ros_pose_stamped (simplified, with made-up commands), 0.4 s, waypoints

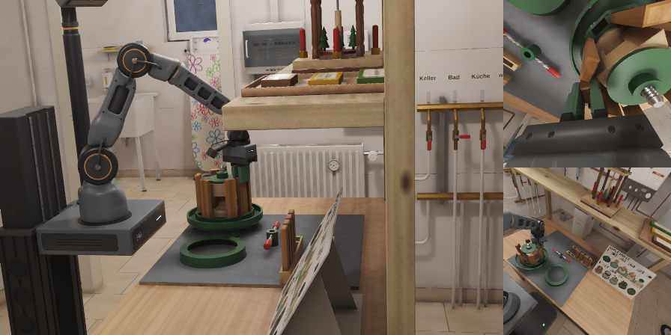R 443 155 183, 0 0 -100, -86 50 0, 13. Base. Camera 875 -1728 657, -20 95 -22, 98 19 -6
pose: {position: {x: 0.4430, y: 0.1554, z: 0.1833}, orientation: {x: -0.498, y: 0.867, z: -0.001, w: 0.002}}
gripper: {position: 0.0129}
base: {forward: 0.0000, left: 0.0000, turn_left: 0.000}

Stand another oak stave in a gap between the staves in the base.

pose: {position: {x: 0.4432, y: 0.1553, z: 0.1793}, orientation: {x: -0.498, y: 0.867, z: -0.001, w: 0.001}}
gripper: {position: 0.0279}
base: {forward: -0.0001, left: 0.0000, turn_left: 0.000}
